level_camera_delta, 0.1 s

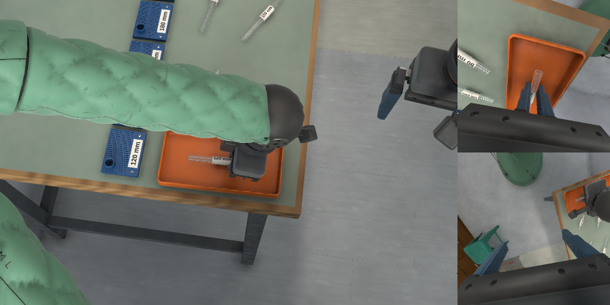R 260 613 273, 0 100 0, -97 0 26, 110. L 13 870 308, -24 97 3, -11 0 -99, 13. Camera 1744, 0 94 35, 100 0 0

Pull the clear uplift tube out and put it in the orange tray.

R499500499500500500500 L500502500500500500487
